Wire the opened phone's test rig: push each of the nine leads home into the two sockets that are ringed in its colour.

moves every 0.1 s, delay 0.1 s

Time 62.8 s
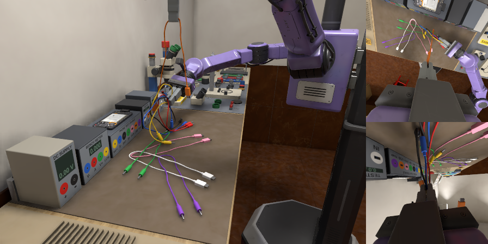C521 R485571483453542422588511453006e586536562 L492501465500600500517500599002e551476413

hold
hold
hold
hold
hold
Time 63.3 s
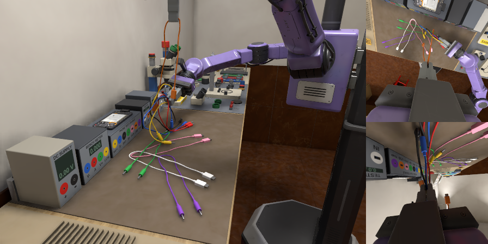C521 R485571483453542422588511453006e586536562 L492501465500600500517500599002e551476413

hold
hold
hold
hold
hold
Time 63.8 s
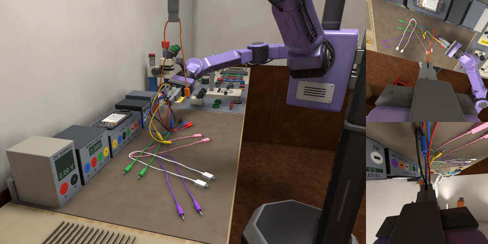C521 R485571483453542422588511453006e586536562 L492501465500600500517500599002e551476413

hold
hold
hold
hold
hold
